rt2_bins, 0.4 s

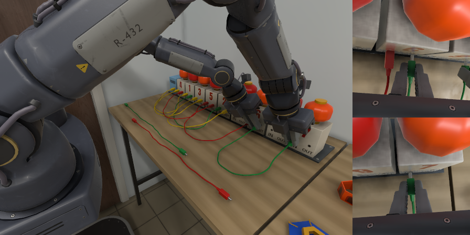R 669 -329 52, 43 -13 -89, 0 -99 14, 11. L 669 -207 49, 43 -34 -84, -1 -93 37, 11. Base. Camera 143 -515 379, 49 74 -46, 82 -57 -5

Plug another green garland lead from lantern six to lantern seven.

0 140 128 129 128 128 128 255 141 130 129 128 128 128 255 128 128 128
